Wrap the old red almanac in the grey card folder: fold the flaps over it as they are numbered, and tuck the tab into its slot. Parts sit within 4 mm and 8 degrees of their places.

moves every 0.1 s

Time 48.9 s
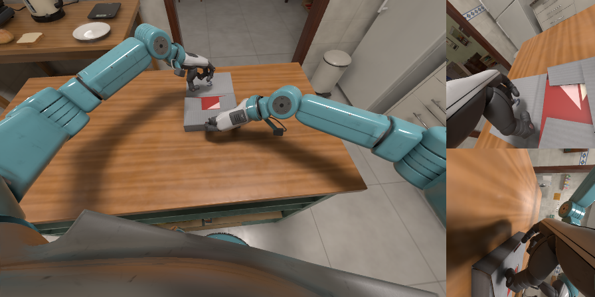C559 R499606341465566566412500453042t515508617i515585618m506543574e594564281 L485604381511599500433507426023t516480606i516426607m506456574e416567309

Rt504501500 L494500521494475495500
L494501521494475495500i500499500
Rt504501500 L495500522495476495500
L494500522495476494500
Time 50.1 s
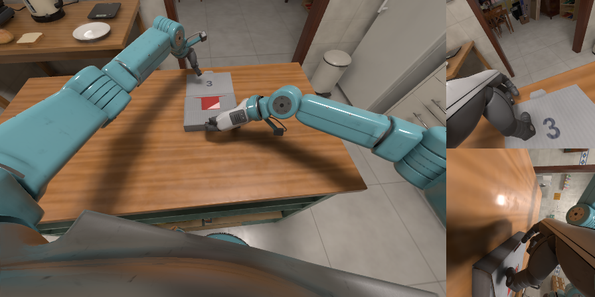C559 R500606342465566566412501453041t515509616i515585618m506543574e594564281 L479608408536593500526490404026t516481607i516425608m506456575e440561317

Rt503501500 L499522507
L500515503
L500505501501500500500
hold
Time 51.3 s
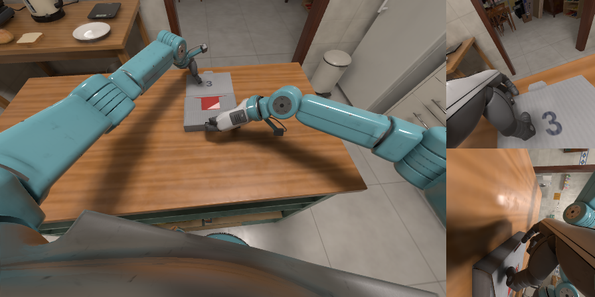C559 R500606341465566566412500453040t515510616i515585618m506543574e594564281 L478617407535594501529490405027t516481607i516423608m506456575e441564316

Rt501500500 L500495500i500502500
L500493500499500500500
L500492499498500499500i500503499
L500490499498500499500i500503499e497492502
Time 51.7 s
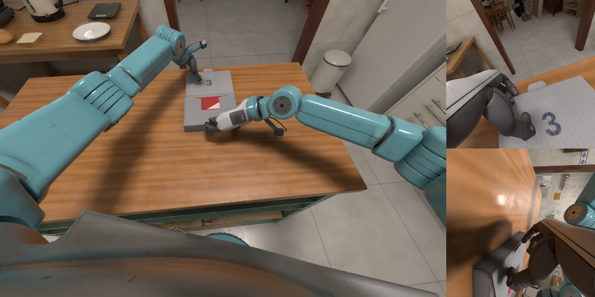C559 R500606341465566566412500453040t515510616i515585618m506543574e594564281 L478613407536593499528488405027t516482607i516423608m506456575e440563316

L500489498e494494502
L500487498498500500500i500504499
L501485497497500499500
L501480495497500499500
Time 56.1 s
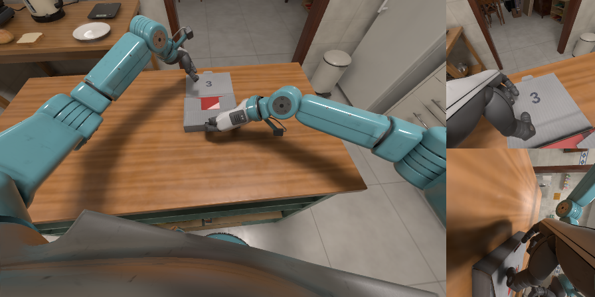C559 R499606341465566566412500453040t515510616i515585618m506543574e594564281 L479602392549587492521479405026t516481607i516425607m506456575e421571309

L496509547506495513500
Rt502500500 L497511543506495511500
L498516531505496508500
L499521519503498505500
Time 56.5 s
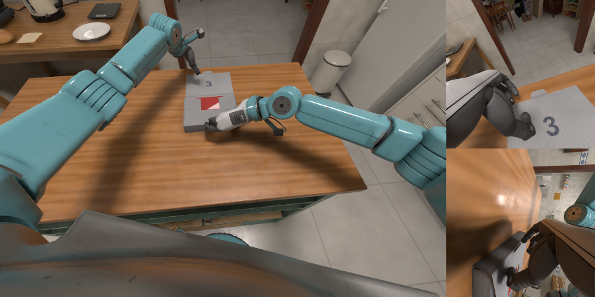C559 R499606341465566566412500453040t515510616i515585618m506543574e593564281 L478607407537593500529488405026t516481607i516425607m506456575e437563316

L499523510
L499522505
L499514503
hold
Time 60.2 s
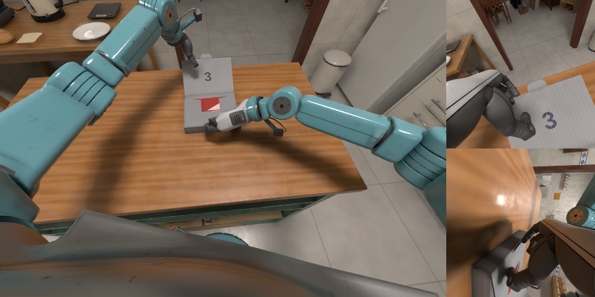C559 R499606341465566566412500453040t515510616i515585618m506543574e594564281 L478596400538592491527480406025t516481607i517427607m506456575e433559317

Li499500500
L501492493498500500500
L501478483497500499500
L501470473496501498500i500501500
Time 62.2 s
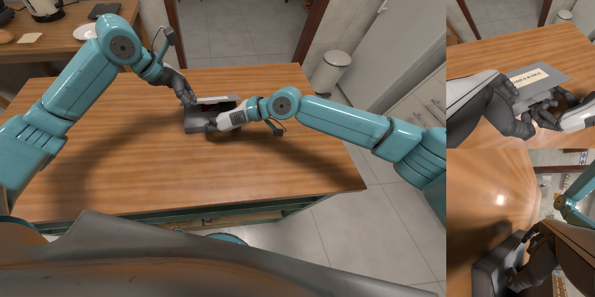C559 R499607341465566566412500453040t515510616i515585618m506543574e594564281 L484591340559571461505449414025t516481607i516426607m506456575e403575297

L498524518507495488500
L498519524508496489500
L498517525509497491500
L498512519507498494500
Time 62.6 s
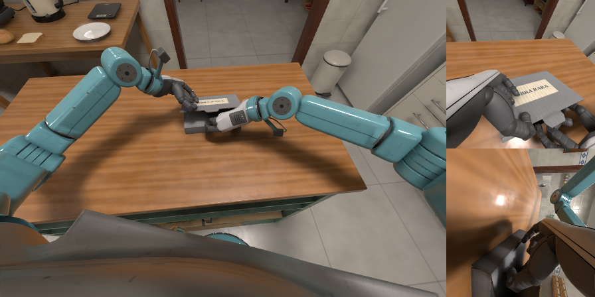C559 R499607341465566566412500453040t515510616i515585618m506543574e594564281 L483599350572564472502458409026t516481607i516425607m506456575e401581290

L499506509504499497500
hold
Rt502500500
L500500500i500499500
L500500502t499507504i499494504
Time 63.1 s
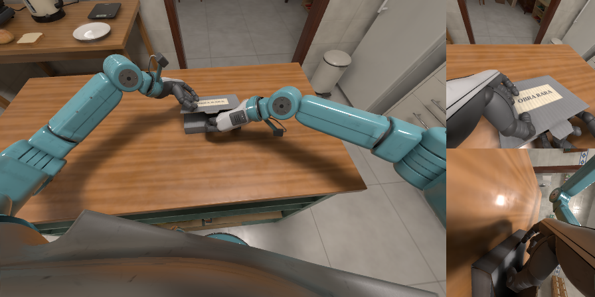C559 R499607341465566566412500453040t515510616i515585618m506543574e594564281 L483601352574563475501461408026t516482607i516424608m506456575e401582289

L499501504502500501500t497514512i499489512
L498501505503500501500t497518516i498483517
L496500505503500501500t498517512i500482513
L495502505503500501500t496516505i501479504
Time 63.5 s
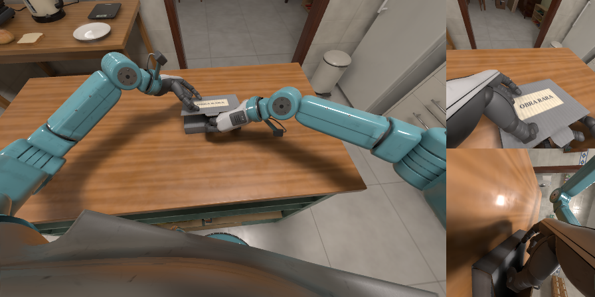C559 R499607341465566566412500453040t514510616i515585618m506543574e593564281 L482599355573564478502465406050t515499623i516411625m506456575e400581289

L496503505502500501500t499516499i501485498
Rt503501500 L497501504503500501500t499511498i500492498
L499501504504500501500t500508497
L500502505504500500500i499498500
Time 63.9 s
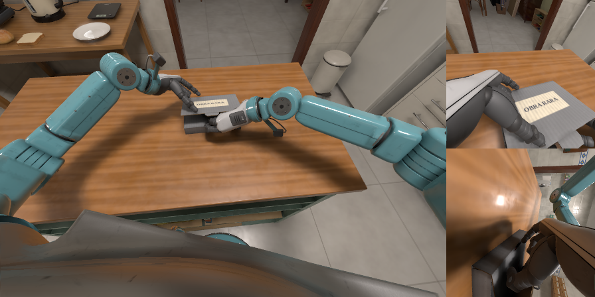C559 R499607341465566566412500453040t515510616i515585618m506543574e594564281 L481600357573566481503469405073t517514622i516395624m506456575e400581289

L502503505503500500500t499501499
L502503504503500501500t499498501
L502503504504500501500t500495502
R499500497 L501506503502500500500t499493502
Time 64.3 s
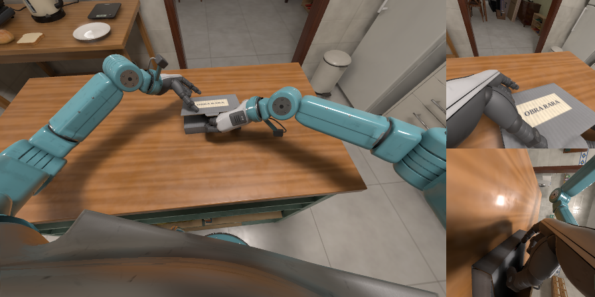C559 R499607341465567566412500453040t515510616i515585618m506543574e594564281 L481601358572567483502473404078t518518621i516394624m506456575e401582289

R500498493 L501510502498500499500t497491503
R500496488499501501500 L501510500496500499500t495491502
R501495483499503503500 L500507499t493490502
R500494481499504505500t501500500 L500504499t493490502
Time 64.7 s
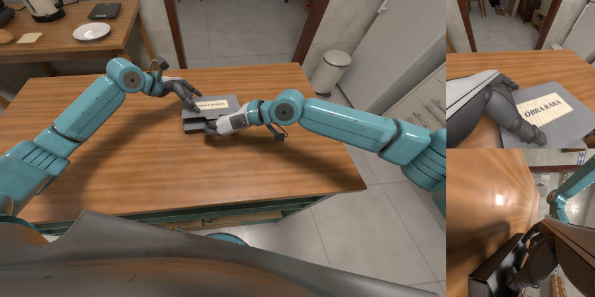C559 R499605336465566566411498454039t515511616i515585618m506543574e597564280 L482604359573566481502470405071t518511623i516394624m506456575e402583289

R498493480498505506500
R493489484498507508500t499498501 Lt495495501
R487486489497509512500
R484483495497510514500t499498501 Lt496496500
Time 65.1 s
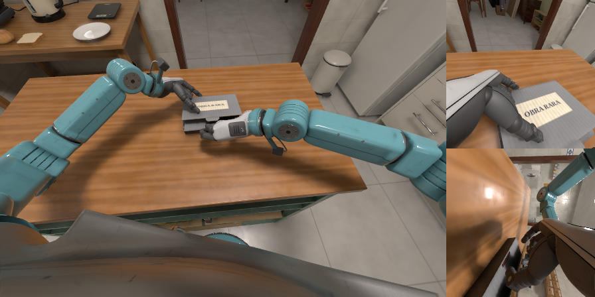C559 R497601330464564568408488462040t516509616i515585618m506543574e600567276 L482604359573566481502470405067t516508624i516394624m506456575e402583289

R482482497497510514500 L500502500t496498499
R481484500497510513500 Lt496500499
R480487503498509511500
R480492506499506507500 Lt496498500
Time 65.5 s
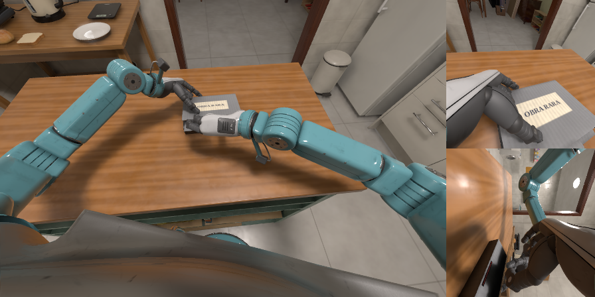C559 R488594329462560571408467478041t515508617i515585618m506543574e593580271 L482604359573566481502470405068t515508623i516394624m506456575e402583289

R480496508 Lt497498500
R485499507
hold
R499501501
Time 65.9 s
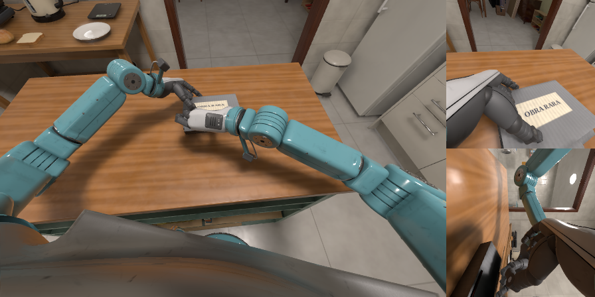C559 R483593332462559571409465480041t515508617i515585618m506543574e587583273 L482604358573566481502470405067t515508623i516394624m506456575e402583289

hold
Lt498499500
hold
hold
hold
hold
R500500500
Lt499498500
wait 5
Lt499499501
hold
hold
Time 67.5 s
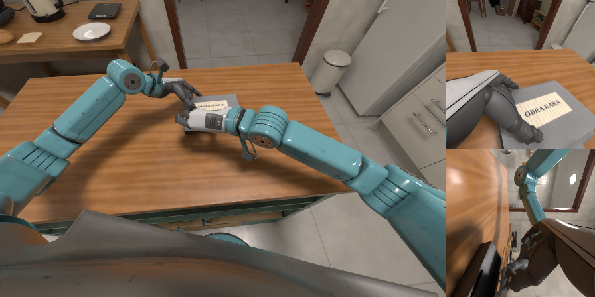C559 R482593332462559571409465480041t515508617i515585618m506543574e587583273 L482604358573566481502470405067t516507623i516394624m506456575e402583289

hold
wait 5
Lt499500499
hold
hold
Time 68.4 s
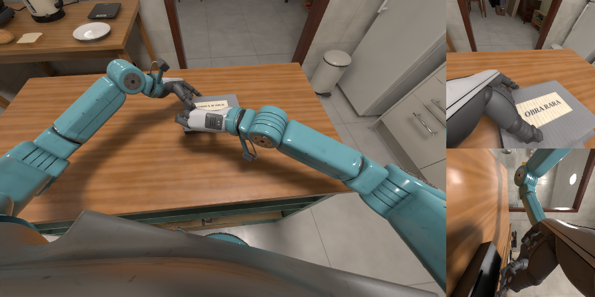C559 R482593332462559571409465480041t515508617i515585618m506543574e587583273 L482604358573566481502470405067t516507623i516394624m506456575e402583289

Lt499499500
hold
hold
Lt498499501
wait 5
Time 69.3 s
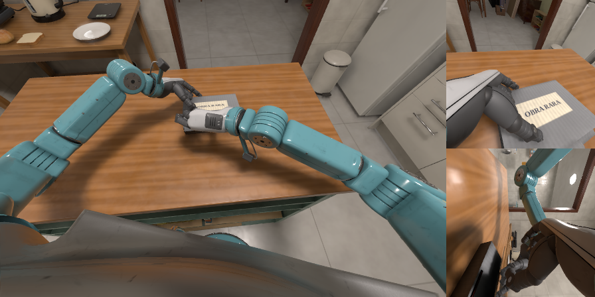C559 R482593332462559571409465480041t515508617i515585618m506543574e587583273 L482604358573566481502470405067t516507624i516394624m506456575e402583289

hold
Lt499500499
hold
hold
Lt498500500
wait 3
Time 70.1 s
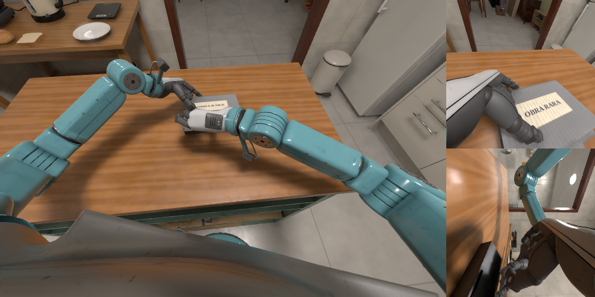C559 R482593332462559571409465480041t515508617i515585618m506543574e587583273 L482604358573566481502470405067t516508623i516394624m506456575e402583289

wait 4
R500501500
R500506499
R500512498
R500512499
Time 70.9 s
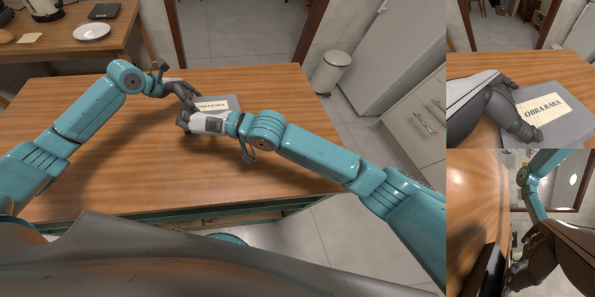C559 R482596332462559571409465480041t515508617i515585618m506543574e586584272 L482604358573566481502470405067t516507623i516394624m506456575e402583289

R500510500
R500509501 L500500500
R500509502
R500508503
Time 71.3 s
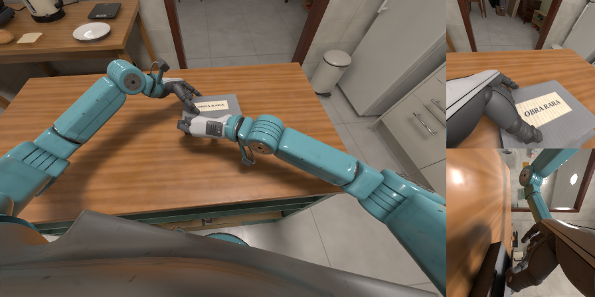C559 R482599332462559571409465480041t514509617i515585618m506543574e586585271 L482604358573566481502470404067t515507623i516394624m506456575e402583289

R500507503t501499501 Lt500500499i499501500
R499506505 Lt500504500
R499504507t501498501 Lt501505500
R499502509
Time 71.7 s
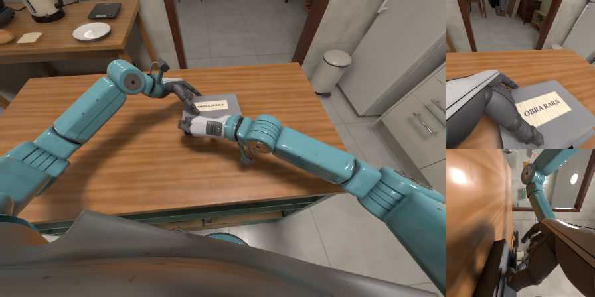C559 R482601334462559571409465480041t515509618i515585618m506543574e586584272 L482604358573566481502471404072t515512623i515394623m506456575e402583289

R499501510t501498500
R499500511
R499499510 Li500502501
R499500507t499499500
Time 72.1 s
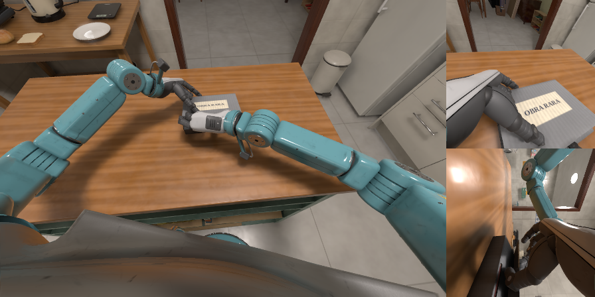C559 R482601338462559571409465480041t517508617i515585618m506543574e585581275 L482604359573566481502470404072t516512623i515393623m506456575e402583289

R499500504
Rt498499500
R500501500 Lt498500500
R500501496
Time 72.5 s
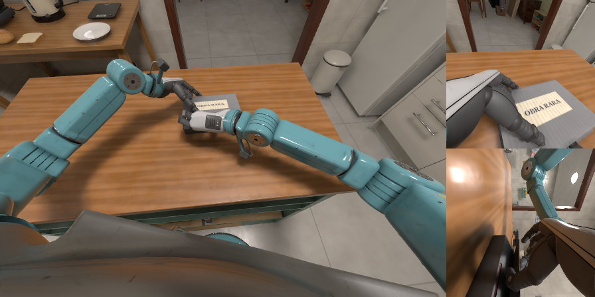C559 R482601338462559571409465480041t516508617i515585618m506543574e585581275 L482604359573566481502470405072t516512623i515394624m506456575e402583289

R501502490t498499500
R502501485 Li501502501
R502500482500500499500
R500503482500498493500
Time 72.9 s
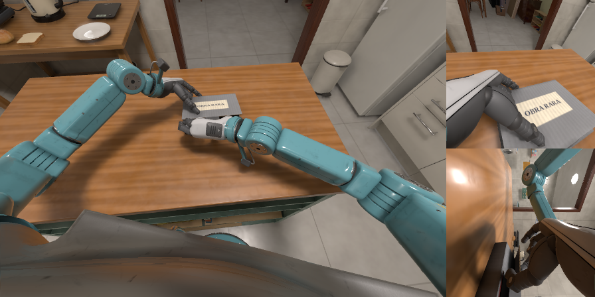C559 R482602332463560571408466480042t514507617i515585618m506543574e586585271 L482604359573566481502470405072t516512623i516394624m506456575e402583289

R498506482501496488500t501501500 Lt497500499
R496507485501495485500
R496511487500496485500 L500501500500500500500i500502500
R497515492500497489500 Lt495499500
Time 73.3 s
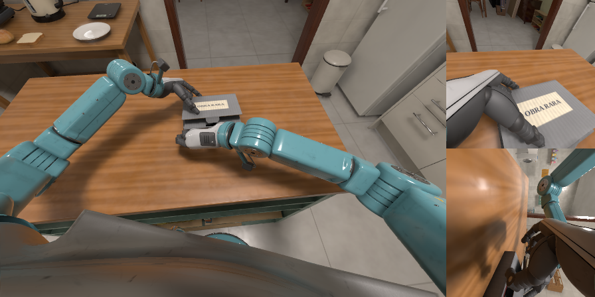C559 R481606326471566570404486474041t515508617i515585618m506543574e584582274 L482604359573566481502470405073t515513622i516395624m506456575e402583289

R498518496500498494500 Lt496499500
R499512499500499497500 Lt496498500i499501500
L500500499t496497500
hold
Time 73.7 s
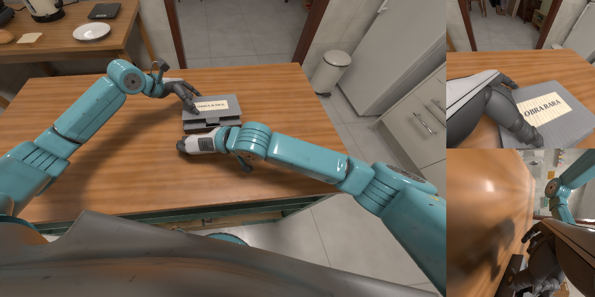C559 R481610325473567569404490473041t515509617i515585618m506543574e583583274 L482604358573566481502470405072t513512622i515394623m506456575e402583289

L500500500t497496500i500503501
Li500505501
Lt498496501i500506502
Lt500496501i500507502
Lt499496501i500508503
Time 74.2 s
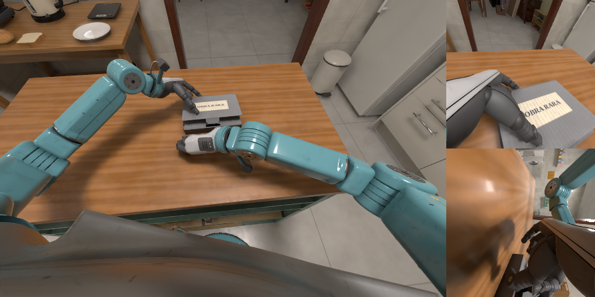C559 R481610325473567569404490473041t515509617i515585618m506543574e583583274 L482604358573566481502470405069t513510622i515396624m506456575e402583289

R500500501 Lt501497500i500509502
R500500505 Lt499498500i500499500
R500500510 Lt501498500i500497499
R499500512 L500501500502500501500t499498500i500496499
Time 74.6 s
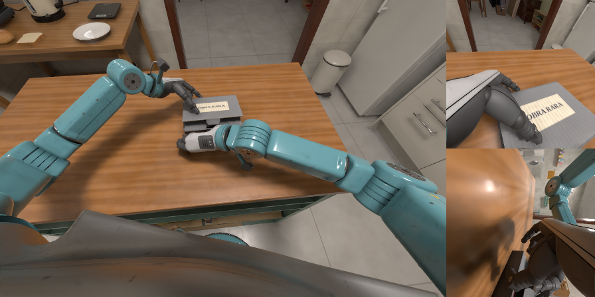C559 R481610327473567569404490473041t515509617i515585618m506543574e583581276 L482604358573566481502470405066t514509622i515400625m506456575e402583289

R499500511 L500502500503500501500t501498500i500495499
R500500507 L500503499504500501500t498498500
L500503499505500501500t500498500
L500503499505500501500t497499500i500499500
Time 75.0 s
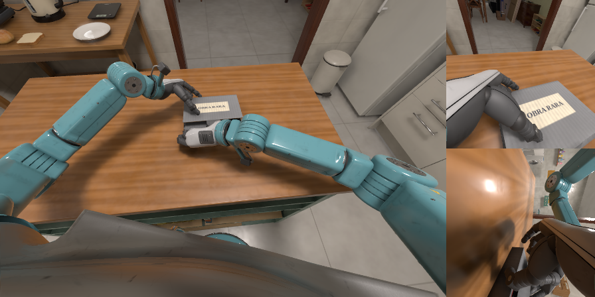C559 R481610330473567569404490473040t516509617i515585618m506543574e582580277 L482605358572568484502475403067t516507622i515395624m506456575e401584287

R499500502t498498500 L500503499505500500500t499499501
L501503498506500500500t497500500
R500501503 L501503498506500501500t499499500
R500501503t497499500 L501504498506500501500t497499500
